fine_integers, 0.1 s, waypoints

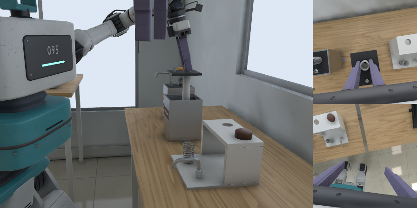R 422 -126 1156, 0 0 -100, 0 -100 0, 128. L 439 415 1034, 24 9 -97, 35 -94 0, 26. Base. Camera 528 -621 1159, -19 95 -25, 98 20 2
42198,-12560,115609,-31413,-8,-9,12800,43877,41457,103416,-30181,-5487,-3968,2627,0,0,0

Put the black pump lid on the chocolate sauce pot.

42217,-12558,115625,-31413,-7,-7,12800,43820,41451,99292,-30237,-5491,-3912,1638,-13,-4,0
